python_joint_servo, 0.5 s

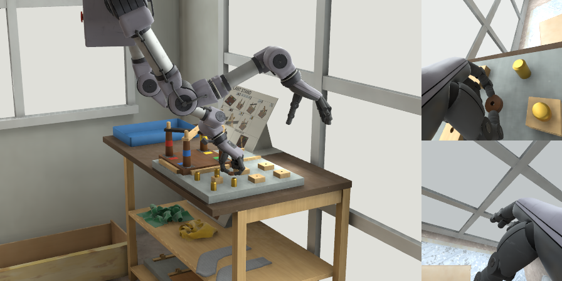R joints 22 -10 96 -10 -81 -1, 586 -210 1235, 0 0 -100, 100 0 0, 96, tips 15 -12 123, 26 105 124, 5 106 125, -16 106 122, -40 102 103. L joints 9 10 54 46 -38 -60, 449 303 894, 0 0 -100, -86 50 0, 12, tips 15 -26 108, 22 -63 109, 5 -44 70, -11 -41 62, -27 -38 56. Torso joints 791. Base. Camera -13 -2113 1716, 15 95 -27, 99 -15 0
right.servo_j([0.389, -0.178, 1.676, -0.173, -1.418, -0.019])
right.gripper.move(0.096)
right.move_thumb(0.015, -0.012, 0.123)
right.move_index(0.026, 0.105, 0.124)
right.move_middle(0.005, 0.106, 0.125)
right.move_ring(-0.016, 0.106, 0.122)
right.move_little(-0.040, 0.102, 0.103)
left.servo_j([0.160, 0.176, 0.949, 0.806, -0.668, -1.044])
left.gripper.move(0.012)
left.move_thumb(0.015, -0.026, 0.108)
left.move_index(0.022, -0.063, 0.109)
left.move_middle(0.005, -0.044, 0.070)
left.move_ring(-0.011, -0.041, 0.062)
left.move_little(-0.027, -0.038, 0.056)
torso.move(0.791)
base.move(0.000, 0.000, 0.000)

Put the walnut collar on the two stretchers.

right.servo_j([0.388, -0.179, 1.676, -0.174, -1.417, -0.019])
left.servo_j([-0.116, 0.336, 1.495, 0.769, -0.856, -0.747])
left.gripper.move(0.000)
left.move_thumb(0.016, -0.031, 0.107)
left.move_index(0.021, -0.058, 0.107)
left.move_middle(0.005, -0.044, 0.066)
left.move_ring(-0.011, -0.042, 0.057)
left.move_little(-0.027, -0.039, 0.053)
